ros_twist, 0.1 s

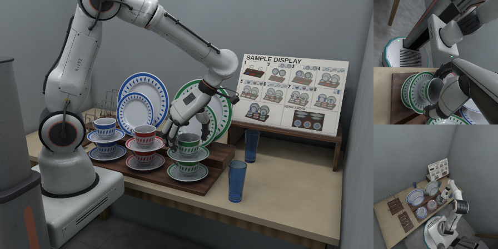R 393 -235 912, 32 11 -94, -70 70 -16, 97, tips 21 7 177, 34 125 178, 9 126 178, -14 57 87, -31 56 78. Base. Camera -562 -669 1367, 85 39 -35, 42 -91 1

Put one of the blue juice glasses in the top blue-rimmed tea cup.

twist: {linear: {x: 0.003, y: -0.002, z: 0.037}, angular: {x: 0.00, y: 0.00, z: 0.00}}
gripper: {position: 0.097}
thumb: {thumb_x: 0.000, thumb_y: 0.000, thumb_z: 0.000}
index: {index_x: 0.000, index_y: 0.000, index_z: 0.000}
middle: {middle_x: 0.000, middle_y: 0.000, middle_z: 0.000}
ring: {ring_x: 0.000, ring_y: 0.001, ring_z: 0.012}
little: {little_x: 0.000, little_y: 0.000, little_z: 0.000}
cmd_vel: {linear: {x: 0.000, y: 0.000}, angular: {z: 0.00}}
